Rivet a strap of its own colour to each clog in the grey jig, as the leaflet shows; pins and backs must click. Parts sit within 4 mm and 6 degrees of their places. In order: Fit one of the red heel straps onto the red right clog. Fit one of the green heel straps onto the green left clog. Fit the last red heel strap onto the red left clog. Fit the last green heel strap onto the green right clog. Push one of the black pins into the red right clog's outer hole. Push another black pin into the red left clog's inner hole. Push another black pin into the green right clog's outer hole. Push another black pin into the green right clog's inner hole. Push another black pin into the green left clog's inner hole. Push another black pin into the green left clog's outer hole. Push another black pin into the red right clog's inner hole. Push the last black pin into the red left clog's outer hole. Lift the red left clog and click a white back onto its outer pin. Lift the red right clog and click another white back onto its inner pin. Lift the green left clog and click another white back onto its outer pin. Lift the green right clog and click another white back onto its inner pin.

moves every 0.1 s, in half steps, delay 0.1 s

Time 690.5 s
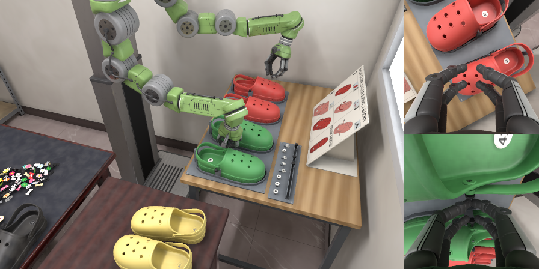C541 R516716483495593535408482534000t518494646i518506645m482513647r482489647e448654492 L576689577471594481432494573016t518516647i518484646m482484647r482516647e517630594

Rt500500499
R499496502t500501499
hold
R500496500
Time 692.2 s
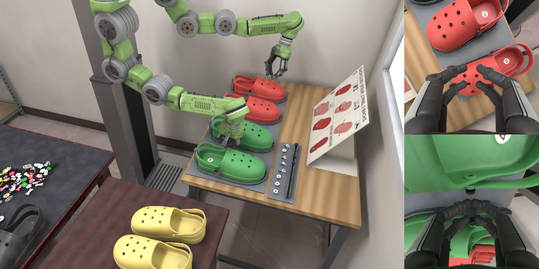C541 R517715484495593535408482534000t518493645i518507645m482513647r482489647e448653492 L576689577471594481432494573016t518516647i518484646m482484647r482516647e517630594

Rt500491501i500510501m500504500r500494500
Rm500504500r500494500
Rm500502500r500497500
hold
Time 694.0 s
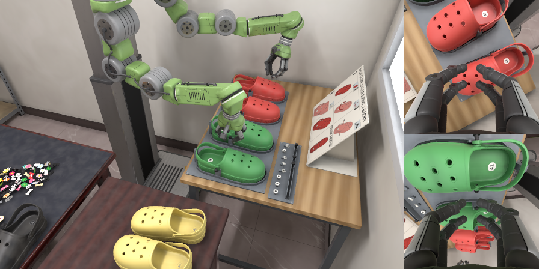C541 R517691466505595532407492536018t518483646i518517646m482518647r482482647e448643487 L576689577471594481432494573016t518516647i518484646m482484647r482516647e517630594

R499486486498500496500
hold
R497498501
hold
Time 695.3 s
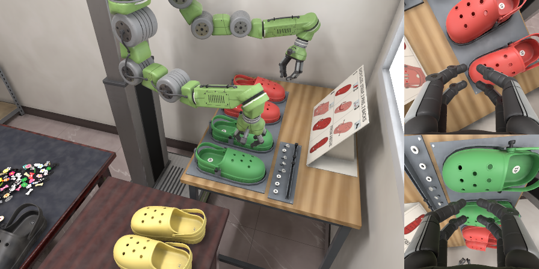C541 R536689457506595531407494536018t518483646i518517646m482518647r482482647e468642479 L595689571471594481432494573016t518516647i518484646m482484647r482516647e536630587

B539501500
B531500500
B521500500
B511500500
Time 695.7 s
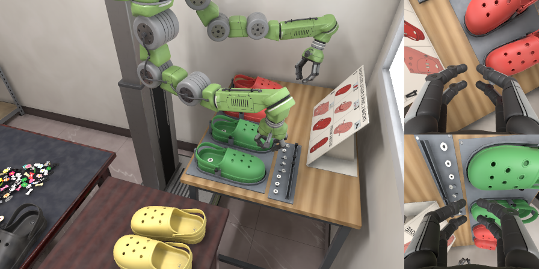C541 R553689451506595531407494536018t518483646i518517646m482518647r482482647e483642474 L612690565471594481432494573016t518516647i518484646m482484647r482516647e552630582

hold
hold
hold
hold
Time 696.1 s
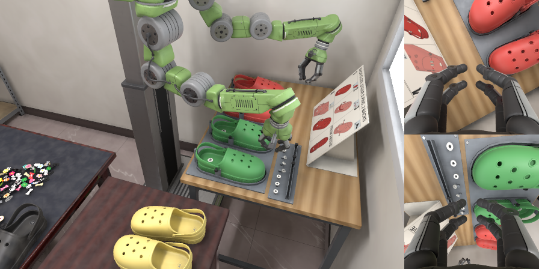C541 R554688450507595531407495536018t518483646i518517646m482518647r482482647e486642473 L613689565471594481432494573016t518516647i518484646m482484647r482516647e554630581

hold
hold
hold
hold
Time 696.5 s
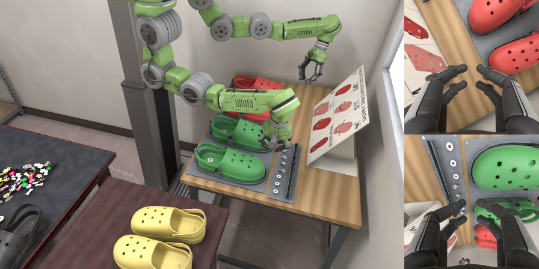C541 R555689450506595531407494536018t518483646i518517646m482518647r482482647e486642472 L614689565471594481432494573016t518516647i518484646m482484647r482516647e555630581

hold
L488504472493492500500t500501500i500499500m500499500
L481510441485484503500t500504500i500496500m500496500r500504500
L474516418477480503500
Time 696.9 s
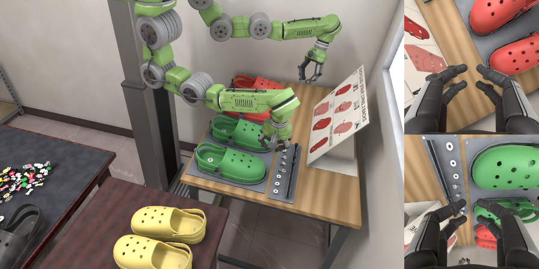C541 R555688451507595531407495536018t518483646i518517646m482518647r482482647e486642473 L613690562471593478431495572016t518516647i518484646m482484647r482516647e554630581

L467518405475476504500r500503500
L461520392471472506500
L457520387468470507500
L453522385470470508500
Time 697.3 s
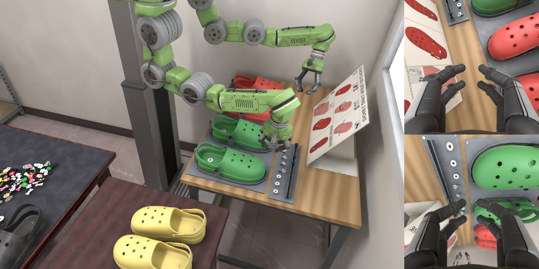C541 R555688450507595531407495536018t518483646i518517646m482518647r482482647e486642472 L607693542474587458419504559023t518520647i518480646m482480647r482520647e546636578

L454520383470472508500
L454520383470472508500
L456520384472472509500
L454520383472472509500
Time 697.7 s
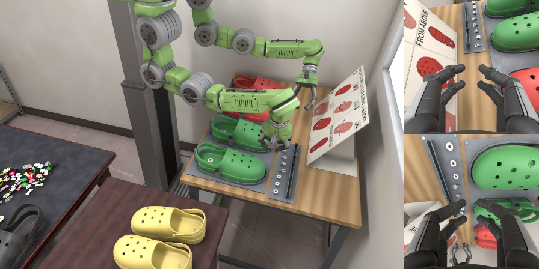C541 R555688450507595531407495536018t518483646i518517646m482518647r482482647e486642472 L598698516480574436409510539024t518520647i518480646m482480647r482520647e535645574

L454520383469472510500
L455522382469472510500
L457522383469474510500
L459520384469474510500
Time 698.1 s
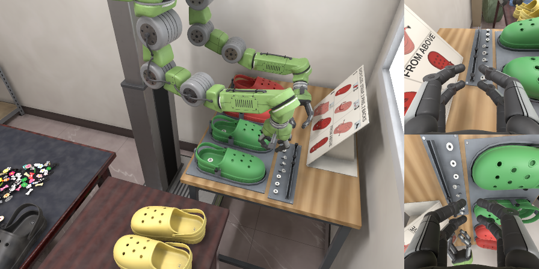C541 R555688450507595531407495536018t518483646i518517646m482518647r482482647e486642472 L589702490490558419402508518024t518520647i518480646m482480647r482520647e525654570

L461520387469474510500
L467518400473476507500
L472516417476480505500
L479510440482486503500
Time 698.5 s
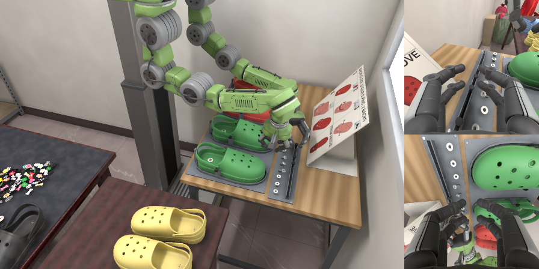C541 R555688450507595531407495536018t518483646i518517646m482518647r482482647e486642472 L582706466502540408400503499024t518520647i518480646m482480647r482520647e519659565

L487506462489490503500
L494502483
L498502496497498501500
hold
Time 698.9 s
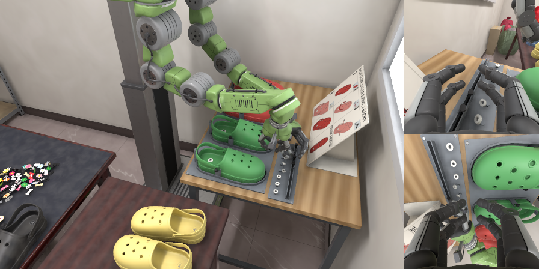C541 R555688450507595531407495536018t518483646i518517646m482518647r482482647e486642472 L579708456508532406400500491024t518520647i518480646m482480647r482520647e518662562

hold
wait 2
L498496503
hold
hold
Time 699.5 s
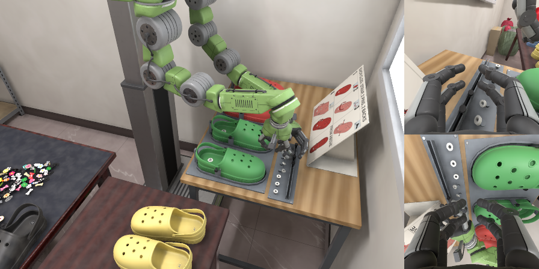C541 R555688450507595531407495536018t518483646i518517646m482518647r482482647e486642472 L579708456508531405400500491024t518520647i518480646m482480647r482520647e518662562

hold
L499508502
L501516503498500499500
L501522503
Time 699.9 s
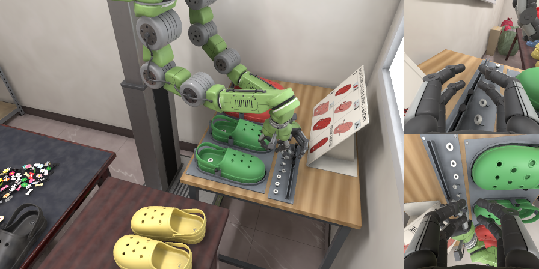C541 R555688450507595531407495536018t518483646i518517646m482518647r482482647e486642472 L579709457508531405400500491024t518520647i518480646m482480647r482520647e518662562

L501524503
L499522502
L498518503
L499512502
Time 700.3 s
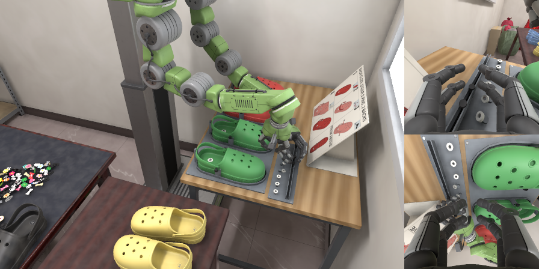C541 R555688450507595531407495536018t518483646i518517646m482518647r482482647e486642472 L580714457508531405400500491024t518520647i518480646m482480647r482520647e519663561

L499506502500502500500
L499500502
hold
hold
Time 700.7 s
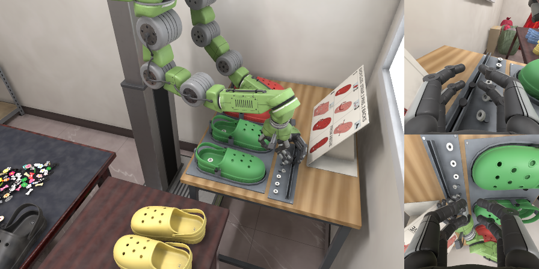C541 R555688450507595531407495536018t518483646i518517646m482518647r482482647e486642472 L580715457508531405400500492024t518520647i518480646m482480647r482520647e520663560

Lt500494500i500505500m500505500r500495500
hold
Lt500494500m500505500r500495500
Lt500494500i500505500m500505500r500495500
Lt500494500i500505500m500505500r500495500
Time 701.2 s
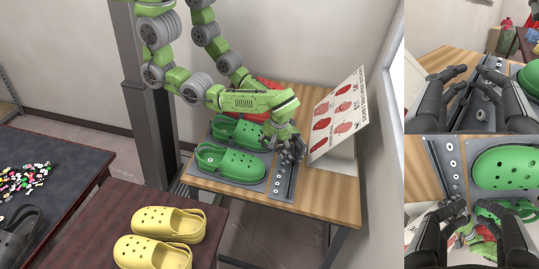C541 R555688450507595531407495536018t518483646i518517646m482518647r482482647e486642472 L580715457507531405400500492014t518514647i518484647m482484647r482516647e520663560

Lt500494500i500505500m500505500r500497500
Lt500494500i500505500m500505500r500500499
Lt500495500i500505500m500500499r500500499
Li500505500m500500499
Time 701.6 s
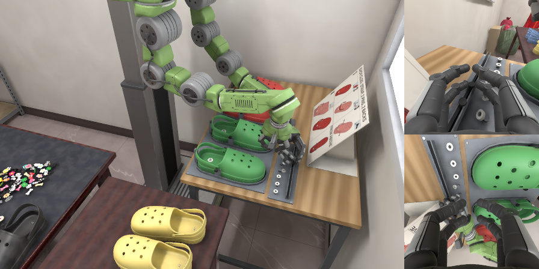C541 R555688450507595531407495536018t518483646i518517646m482518647r482482647e486642472 L580715457507531405400500492002t518507647i518490647m482488647r482514647e520663560

Li500505500
Lt500496498i500505498m500508498r500494498
Li500505497
Lt500495498i500505497m500508498r500493498
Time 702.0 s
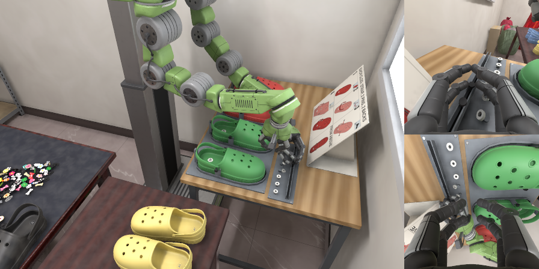C541 R555688450507595531407495536018t518483646i518517646m482518647r482482647e486642472 L580715457507531405400500492000t518505647i518492648m482488647r482515647e520663560

hold
Lt500496498
L497490501
L497478501r500494498
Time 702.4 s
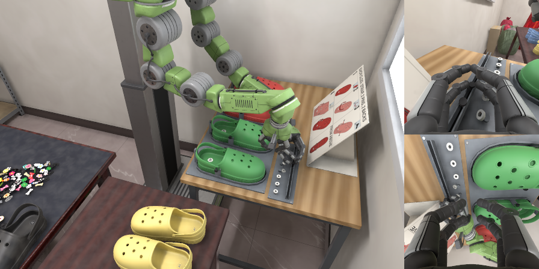C541 R555688450507595531407495536018t518483646i518517646m482518647r482482647e486642472 L580715457508531405400500492000t518504647i518492647m482489647r482514647e520663560

L499468502t500497498i500505498
L498462503501500498500
L497460505503504495500i500504498
L492464509507510488500
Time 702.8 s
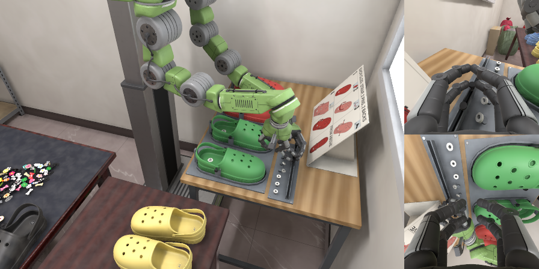C541 R555688450507595531407495536018t518483646i518517646m482518647r482482647e486642472 L580710457508531405400501492000t518504646i518492647m482489647r482514647e518662562

L489470515512520479500
L485474519514528471500
L483482525519536463500
L480490530521542456500
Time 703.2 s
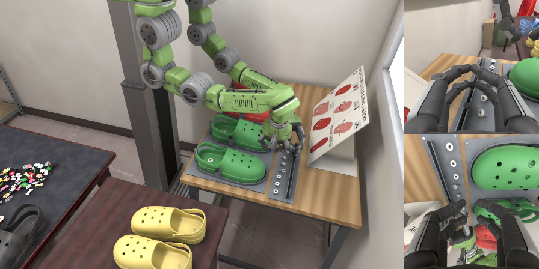C541 R555688450507595531407495536018t518483646i518517646m482518647r482482647e486642472 L577703459500538407401515506000t518504646i518492646m482489647r482514647e518660563

L480492530519544455500t500497499
L481492533518546457500
L484492532516548456500
L485492533513550457500
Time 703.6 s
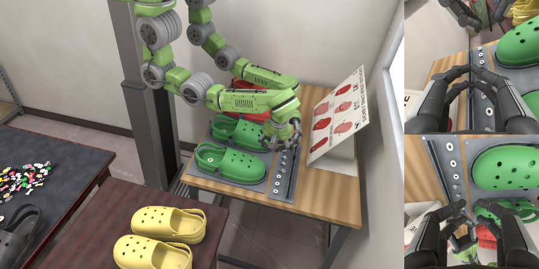C541 R555688450507595531407495536018t518483646i518517646m482518647r482482647e486642472 L573702466487553416418541539000t518504646i518492646m482489647r482514647e519658564

L484492535511550458500
L486492536510552459500t500498498
L485494538508554458500
L487494539507554460500
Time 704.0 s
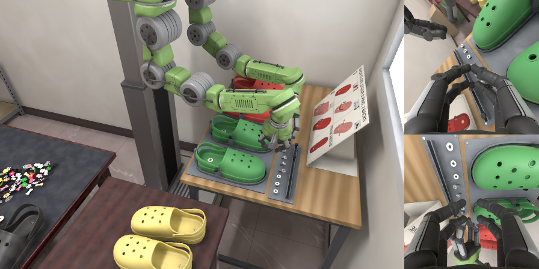C541 R555688450507595531407495536018t518483646i518517646m482518647r482482647e486642472 L570701474477566428454558567000t518504646i518492646m482489647r482514647e521656563

L486494540506554462500
L486494540503554463500
L483494541502554464500t500497499i500503499
L480494542502556464500
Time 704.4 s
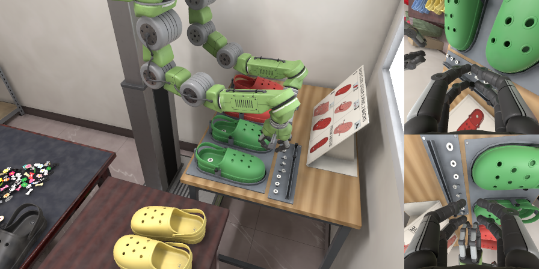C541 R555688450507595531407495536018t518483646i518517646m482518647r482482647e486642472 L567700482472576441501562579000t518505646i518492646m482489647r482514647e521656563

L479492544500556463500
L477494547499556465500
L475496548500558468500
L472494548500558468500
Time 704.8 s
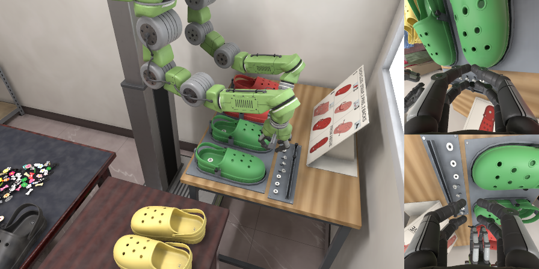C541 R555688450507595531407495536018t518483646i518517646m482518647r482482647e486642472 L563700492472584453548554569000t518505646i518492646m482489647r482514647e517656566

L468494551500558468500
L463494552502558469500
L456494556501560470500
L451492557501560470500
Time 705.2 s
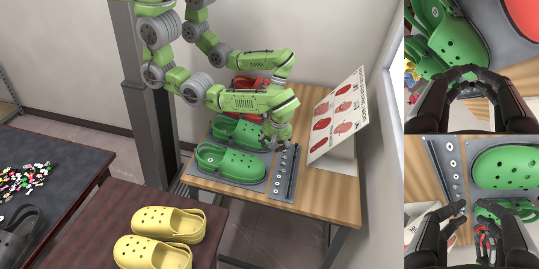C541 R555688450507595531407495536018t518483646i518517646m482518647r482482647e486642472 L557699503476590465583538540000t518505646i518492646m482489647r482514647e511658570

L443492559503560471500
L437494561503560474500
L433496560502558476500
L433502556503552479500
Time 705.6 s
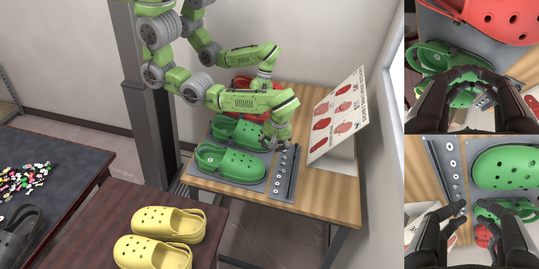C541 R555688450507595531407495536018t518483646i518517646m482518647r482482647e486642472 L546697516483595475598517499000t518505646i518492646m482489647r482514647e499660578

L441508547503540483500
L455512534503530488500
L473514519503518495500
L488514509501508498500
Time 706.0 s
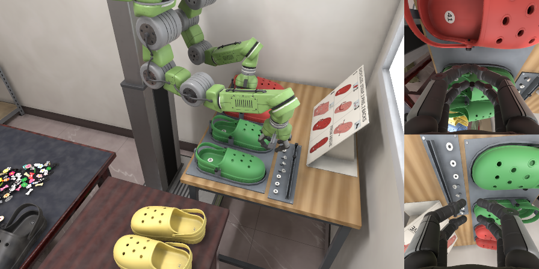C541 R554688450507595531407495536018t518483646i518517646m482518647r482482647e487642472 L534699526490598481595504469000t518505646i518492646m482489647r482514647e487663587

hold
L497504501
L497500501
hold
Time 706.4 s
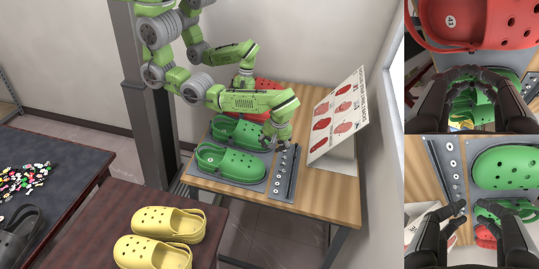C541 R555688450507595531407495536018t518483646i518517646m482518647r482482647e487642472 L532701527490598482594503465000t518505646i518492646m482489647r482514647e486664589

L499502502
L497514501
L497528501
L496540502t500498499
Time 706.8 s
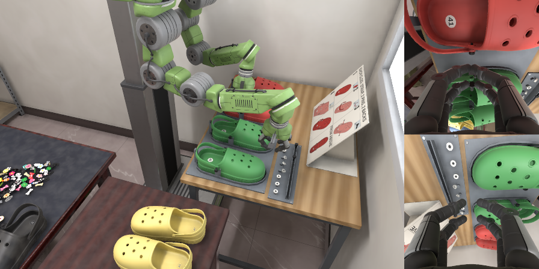C541 R555688450507595531407495536018t518483646i518517646m482518647r482482647e487642472 L532702527490598482594503466000t518505646i518492646m482489647r482514647e486665589

L495544504
L496538502500500500500
L496528502
L497516501
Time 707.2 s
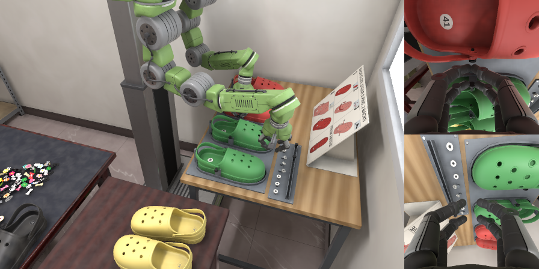C541 R555688450507595531407495536018t518483646i518517646m482518647r482482647e487642472 L532711527490598482594504466000t518505646i518492646m482489647r482514647e484668590

L497508501
hold
hold
hold
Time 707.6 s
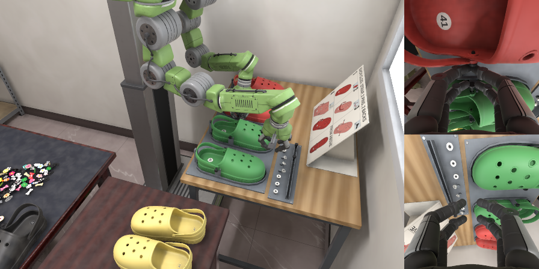C541 R555688450507595531407495536018t518483646i518517646m482518647r482482647e487642472 L531713527490598482594504466000t518505646i518492646m482489647r482514647e484669591

hold
L498500499
L498500496497500501500t500497499
L499500495495500501500
L499502495492500502500
L498504496491498504500
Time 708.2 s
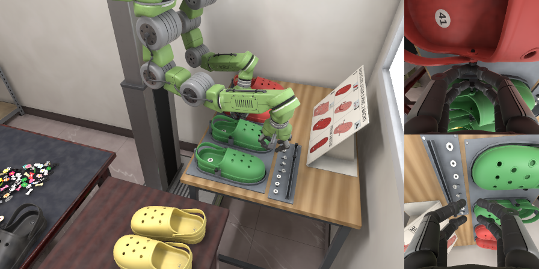C541 R555688450507595531407495536018t518483646i518517646m482518647r482482647e487642472 L531713526489597480594503465000t518505646i518492646m482489647r482514647e484669591

L498504496491498504500
L496502495491500504500
L496500495
L497500494497500501500
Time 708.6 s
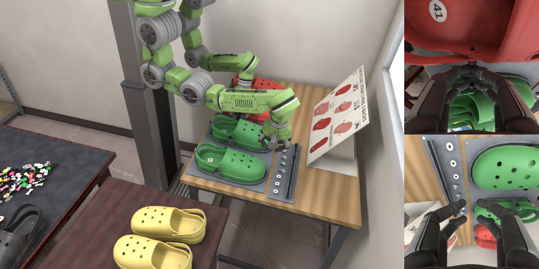C541 R555688450507595531407495536018t518483646i518517646m482518647r482482647e487642472 L531714525487596474594504466000t518505646i518492646m482489647r482514647e483669591

L497500494
L496500495
L496500495
hold
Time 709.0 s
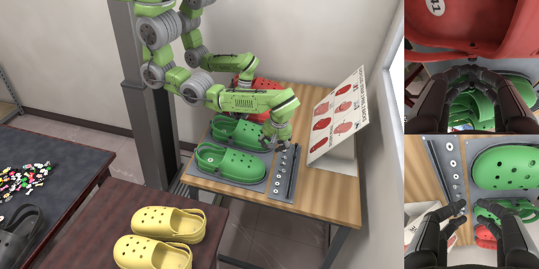C541 R555688450507595531407495536018t518483646i518517646m482518647r482482647e487642472 L530714523486595473594504466000t518505646i518492646m482489647r482514647e483669591

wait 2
Lt500498499
Lt500501499i500500499m500505498r500496498
Lt500508500i500494500m500499499r500500499
Lt500513501i500490501m500495500r500503500
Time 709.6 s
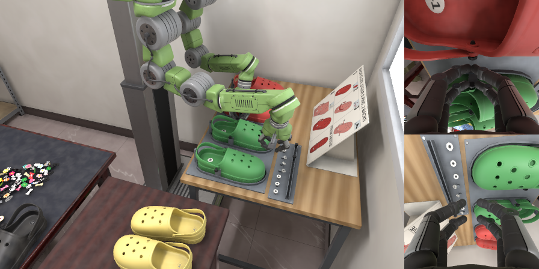C541 R555688450507595531407495536018t518483646i518517646m482518647r482482647e487642472 L530714523486595473594504466000t518506646i518492646m482489647r482514647e483669591

Lt500512501i500490501m500494500r500503500
Lm500494500r500503500
Li500497500m500497500
hold
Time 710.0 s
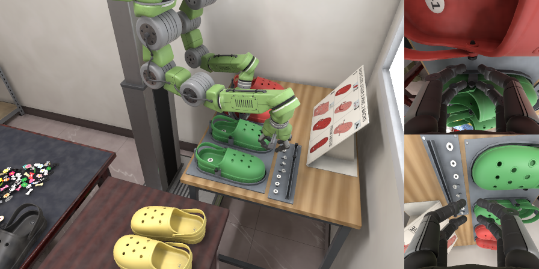C541 R555688450507595531407495536018t518483646i518517646m482518647r482482647e487642472 L530714523486595473594504466021t518518647i518482647m482483647r482517646e483669591

hold
Lt500499500i500501500
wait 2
L497490501
L497480501
L500470500
L503464499499498502500t500502500i500498500m500498500r500502500
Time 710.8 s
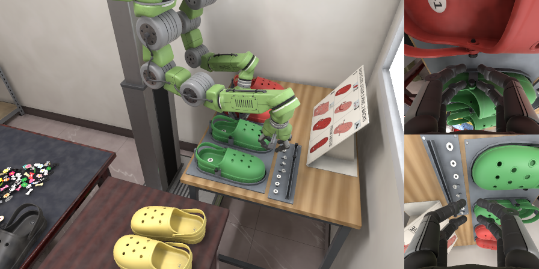C541 R555688450507595531407495536018t518483646i518517646m482518647r482482647e487642472 L530712523486595473594504466020t518518647i518482647m482482647r482518646e483669591

L511460493498490503500
L523462481498480508500
L535464467495468516500
L547468458492458521500
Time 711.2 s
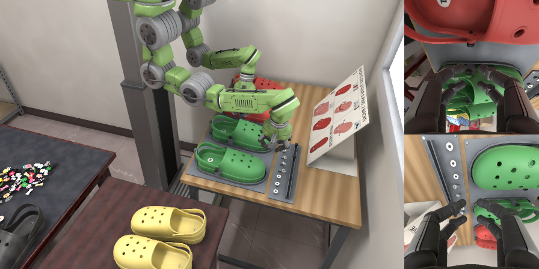C541 R555688450507595531407495536018t518483646i518517646m482518647r482482647e487642472 L533704521486594471596506473023t518520647i518481647m482481647r482519646e486667588

L553476452492450526500
L555480449493446528500
L552484449495444532500
L547488451496444535500
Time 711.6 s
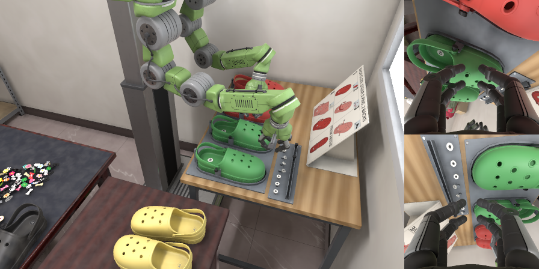C541 R555688450507595531407495536018t518483646i518517646m482518647r482482647e487642472 L544699510481590460597524507024t518520647i518480647m482480647r482520646e497664580

L540490454495444536500
L538492455497446537500
L536494458499448538500
L535496460498448540500
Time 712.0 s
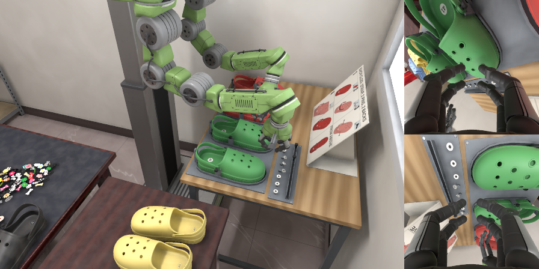C541 R555688450507595531407495536018t518483646i518517646m482518647r482482647e486642472 L553697499475582449576549542024t518520647i518480647m482480647r482520646e506661574

L532500461499448541500
L531500462499448541500
L529502466498450543500
L526504467498450543500
